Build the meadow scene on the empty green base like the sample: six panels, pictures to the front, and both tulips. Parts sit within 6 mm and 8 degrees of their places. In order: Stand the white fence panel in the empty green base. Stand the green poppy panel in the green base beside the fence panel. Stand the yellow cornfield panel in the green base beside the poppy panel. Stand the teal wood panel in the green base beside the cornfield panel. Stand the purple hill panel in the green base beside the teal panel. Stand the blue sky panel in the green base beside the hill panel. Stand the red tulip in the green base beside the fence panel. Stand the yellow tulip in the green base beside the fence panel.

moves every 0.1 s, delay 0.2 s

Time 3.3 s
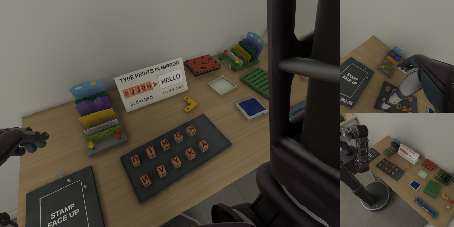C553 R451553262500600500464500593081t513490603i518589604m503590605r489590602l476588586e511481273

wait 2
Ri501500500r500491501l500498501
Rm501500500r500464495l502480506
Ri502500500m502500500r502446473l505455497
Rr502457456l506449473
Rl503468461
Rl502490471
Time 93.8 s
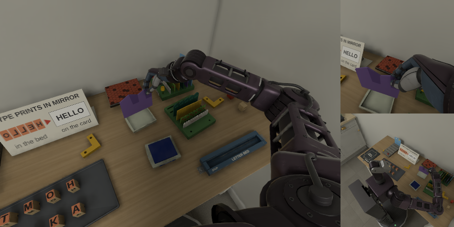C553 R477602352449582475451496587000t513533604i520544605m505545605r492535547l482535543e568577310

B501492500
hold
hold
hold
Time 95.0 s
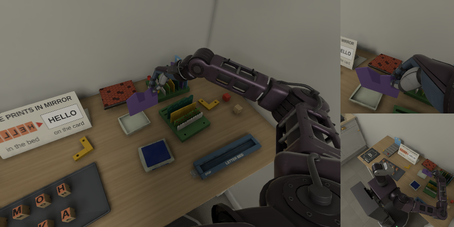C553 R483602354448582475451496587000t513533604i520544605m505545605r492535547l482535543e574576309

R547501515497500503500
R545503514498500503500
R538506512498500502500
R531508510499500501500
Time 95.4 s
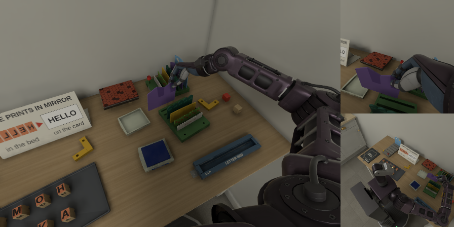C553 R502602360445578472451497587000t513533604i520544605m505545605r492535547l482535543e583573304

R521510506
R512510503
R504506501
hold
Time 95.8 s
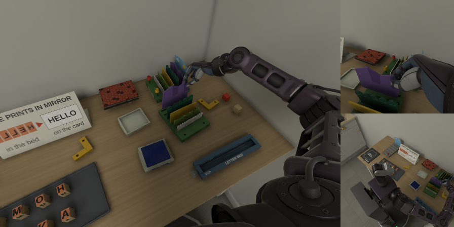C553 R514605364443577471451497587000t513533604i520544605m505545605r492535547l482535543e586573301

R499500499
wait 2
R501504497500500501500
R501508495
R501509495
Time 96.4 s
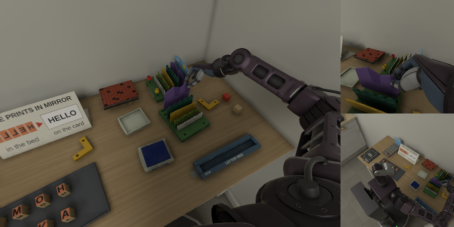C553 R514607364443577471451497587000t513533604i520544605m505545605r492535547l482535543e586574300

R500506497
R499506499
R499507499
R499505499
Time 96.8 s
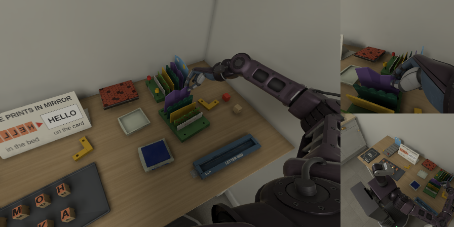C553 R515609363443577471451496587000t513533604i520544605m505545605r492535547l482535543e587575299

hold
hold
Rt503514495r499501500
hold
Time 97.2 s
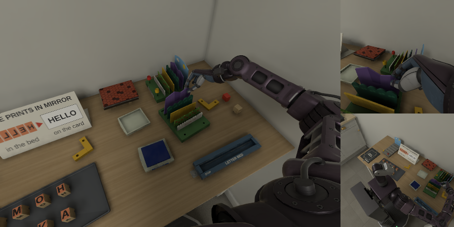C553 R515612363443577471451497587000t513533604i520544605m505545605r491536547l482535543e587576299

R500501500500500499500
R501503500502500497500
R500503499504500494500
R496501497506500491500
R494500496505500491500
R494501496504500493500
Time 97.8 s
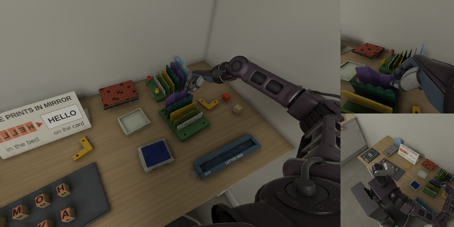C553 R515613363447581474451496587000t513533604i520544605m505545605r491536547l482535543e587575299

R496502497503500496500
R497503498
R498502498t502507498i499496499m500497499
Rt499500500i500499500m500499500
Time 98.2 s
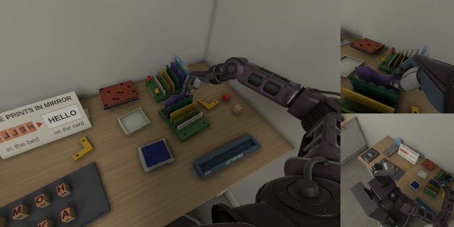C553 R514614363454586478451496587000t513533604i521544605m505545605r491536547l482535543e587574300

R499500499500500499500t500498500i500502500m500502500
Rt500496500i500504500m500504500
R499500499t500495500i500509500m500506500r500500501l500500501
Ri499507500r500500503l501497503
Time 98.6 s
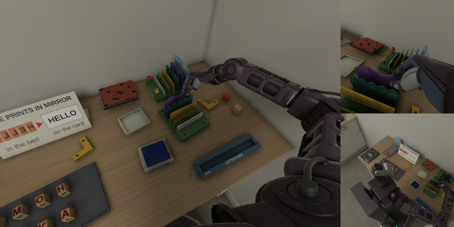C553 R514614362455586478451496587002t513531605i521545606m506546605r491536547l482535543e587574300

Ri499504500r500499504l500499503
Ri499500500r501497504l500498505
Rr500498504
Rr500499504l501499503
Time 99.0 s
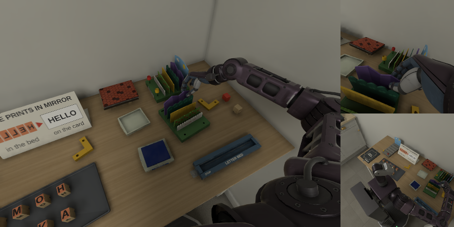C553 R514614362455586478451496587012t513527605i520552606m506551605r491535551l482534546e587574300

hold
Rl501500501
hold
R500498499
R504491501
R506484503
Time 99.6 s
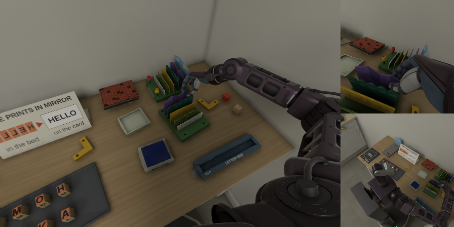C553 R514614362455586478451496587012t513527605i520551606m506552605r491534555l482533550e587574300

R498480504
R485482504i500501500e493495509
R467484503500501500500
R455486503
